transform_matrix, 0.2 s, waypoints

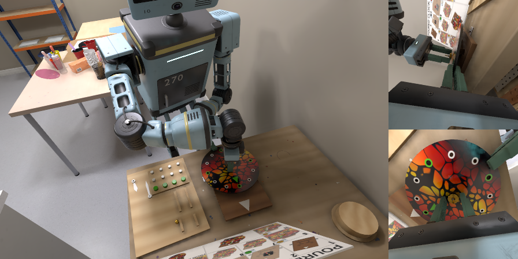R 523 -51 54, 1 1 -100, -83 56 0, 33. L 413 -47 34, 100 -8 0, 0 -1 -100, 6. Base. Camera 873 -361 685, -65 33 -69, 51 85 -8
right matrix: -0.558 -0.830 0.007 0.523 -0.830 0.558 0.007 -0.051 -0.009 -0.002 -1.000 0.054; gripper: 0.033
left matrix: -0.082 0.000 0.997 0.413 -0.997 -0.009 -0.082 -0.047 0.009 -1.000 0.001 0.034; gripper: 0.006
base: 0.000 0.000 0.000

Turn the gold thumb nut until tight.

right matrix: -0.116 -0.993 0.006 0.523 -0.993 0.116 0.008 -0.051 -0.008 -0.005 -1.000 0.053
left matrix: -0.083 -0.005 0.997 0.413 -0.996 -0.014 -0.083 -0.047 0.014 -1.000 -0.004 0.033; gripper: 0.000
